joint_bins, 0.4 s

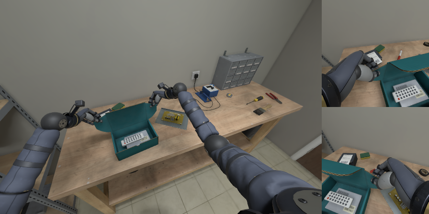R joints 47 15 -17 68 52 -67 13, 708 -127 204, -3 58 -82, 99 13 5, 0, tips 15 40 124, 21 53 125, 4 52 124, -12 50 121, -28 51 110. L joints 38 30 -27 93 41 -64 52, 659 165 206, 14 -56 -82, -98 -22 -2, 0, tips 15 -40 124, 21 -53 125, 4 -53 125, -13 -52 122, -27 -50 109. Torso joints 838. Base. Camera 132 -24 679, 73 -21 -65, -28 -96 0

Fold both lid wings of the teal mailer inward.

109 126 126 169 72 128 206 0 128 128 128 128 128 128 128 128 128 128 128 128 128 128 128 115 115 128 155 62 101 197 0 128 128 128 128 129 128 128 129 127 127 127 129 128 128 128 128 128 128 128
